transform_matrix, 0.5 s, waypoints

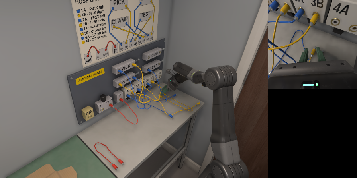R 638 -240 54, 54 32 -78, 51 -86 0, 29. Base. Camera 33 640 804, 58 -58 -57, -70 -71 0
matrix: 0.672 0.509 0.538 0.638 0.395 -0.861 0.320 -0.240 0.626 -0.003 -0.780 0.054; gripper: 0.029
base: 0.000 0.000 0.000

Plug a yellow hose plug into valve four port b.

matrix: 0.677 0.509 0.532 0.637 0.399 -0.861 0.316 -0.239 0.619 -0.002 -0.785 0.015
